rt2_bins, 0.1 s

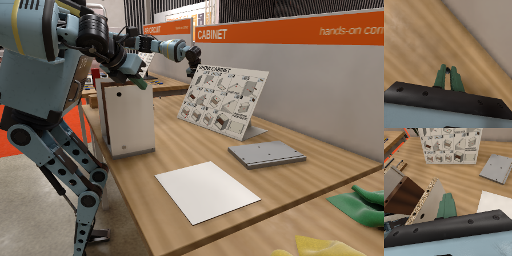R 362 -412 1014, 47 60 -64, 79 -62 1, 0. L 666 295 877, 22 26 -94, 78 -62 1, 13. Base. Camera 396 -1169 1139, 15 93 -33, 99 -15 1

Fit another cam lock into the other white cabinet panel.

0 128 128 128 128 128 128 255 128 128 148 128 128 128 255 128 128 128
